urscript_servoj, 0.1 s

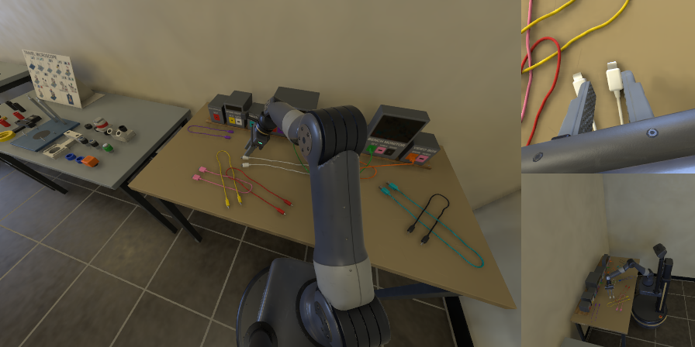R joints -31 50 59 32 69 -90, 509 398 55, -17 46 -87, 94 34 -1, 31. Torso joints 414. Base. Camera 12 178 592, 58 19 -79, 31 -95 0
servoj([-0.5418, 0.8739, 1.0226, 0.5515, 1.1977, -1.5636])
rq_move(183)
set_torso([0.414])
set_base([0.000, 0.000, 0.0000])

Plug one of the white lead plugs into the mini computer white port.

servoj([-0.5465, 0.8757, 1.0451, 0.5556, 1.1509, -1.5464])
set_base([0.000, 0.000, 0.0001])
